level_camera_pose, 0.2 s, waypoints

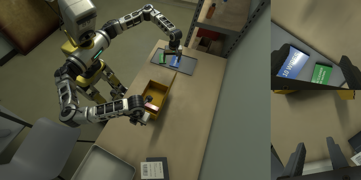R -20 697 225, 0 100 0, 87 0 -49, 39. L 227 776 703, 3 100 -7, -100 4 7, 91. Base. Camera 908, -4 86 51, 100 5 0
R495674306500600500587500451039 L557694426503600493400504507091 B500500500

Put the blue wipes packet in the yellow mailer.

L566697438501600497404502527097
